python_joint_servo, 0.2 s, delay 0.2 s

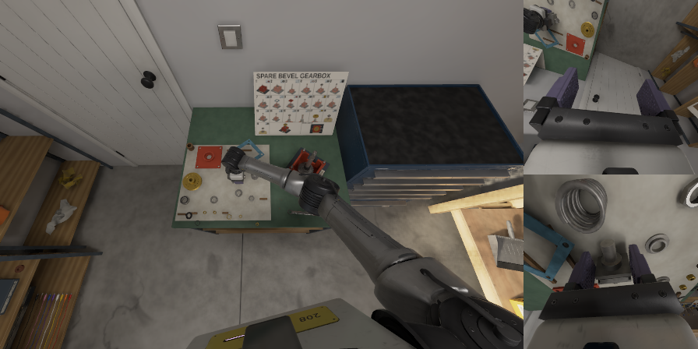R joints 46 1 -68 58 -138 81 153, 532 27 865, 0 0 -100, -98 20 0, 54. L joints -23 135 28 92 130 -87 21, 486 395 1433, 0 0 -100, 0 100 0, 94. Torso joints 583. Base. Head -12 68. Camera 216 -12 1627, 37 -8 -93, -21 -98 0
right.servo_j([0.802, 0.013, -1.185, 1.007, -2.400, 1.417, 2.677])
right.gripper.move(0.054)
left.servo_j([-0.403, 2.355, 0.495, 1.601, 2.277, -1.515, 0.365])
left.gripper.move(0.094)
torso.move(0.583)
base.move(0.000, 0.000, 0.000)
head.move(-0.215, 1.187)

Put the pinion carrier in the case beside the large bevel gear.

right.servo_j([0.819, 0.054, -1.174, 1.105, -2.383, 1.483, 2.696])
right.gripper.move(0.045)
left.servo_j([-0.404, 2.356, 0.495, 1.600, 2.277, -1.514, 0.365])
head.move(-0.216, 1.187)
